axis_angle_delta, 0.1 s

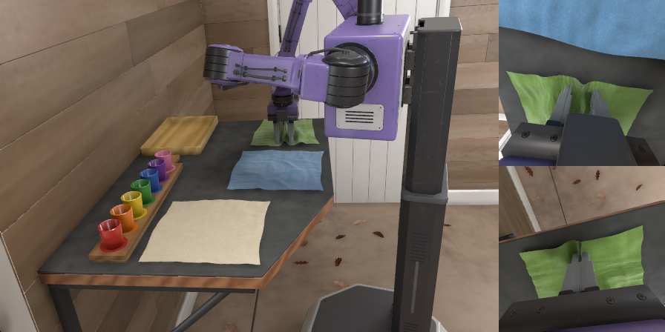R 363 -282 13, 1 0 -100, -98 -19 -1, 3. L 318 -107 13, 1 0 -100, 98 19 1, 34. Base. Camera -89 1148 540, 36 -83 -42, -93 -36 -8

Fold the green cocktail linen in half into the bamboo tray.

right position: 0.1 -0.1 -0.2; rotation: -0.33 0.91 0.26 0.2; gripper: 0.3
left position: 0.2 0.0 -0.4; rotation: 0.96 -0.20 -0.18 0.5; gripper: 3.7
base: 0.0 0.0 0.0
